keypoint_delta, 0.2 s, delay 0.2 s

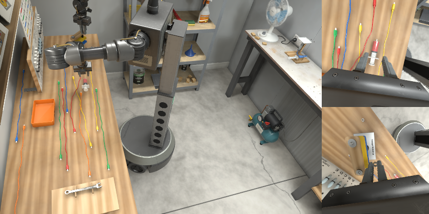R -444 962 1575, -1 100 0, 97 1 -24, 12. L -388 1087 1257, -8 94 33, 97 0 25, 40. Base. Camera 2050, 9 73 68, 99 -12 0

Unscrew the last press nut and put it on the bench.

R569523515522500517485499484 L500500500 B500500500
